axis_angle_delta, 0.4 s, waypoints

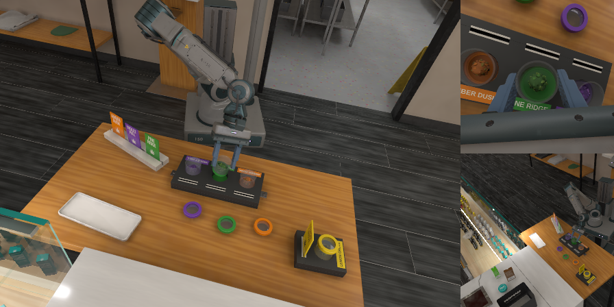R 496 12 90, 43 -17 -89, 7 -97 22, 51. Camera 1151 -70 748, -72 11 -68, 6 99 10

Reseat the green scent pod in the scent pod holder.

position: -0.2 -0.4 0.0; rotation: 0.80 -0.60 0.00 6.5; gripper: 4.8
